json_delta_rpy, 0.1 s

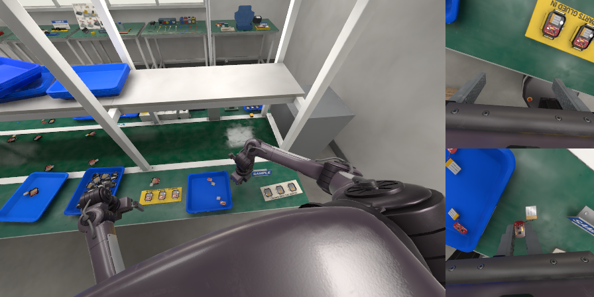R 400 -229 73, 0 0 -100, 36 -93 0, 16. L 420 321 107, 0 0 -100, 0 -100 0, 110. Base. Camera 123 -26 826, 55 -21 -81, -35 -94 0

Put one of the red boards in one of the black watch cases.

{"right": {"position": {"x": -10.8, "y": -16.9, "z": 0.1}, "rotation": {"roll": 0.0, "pitch": 0.0, "yaw": 7.8}, "grip": 0.12}}
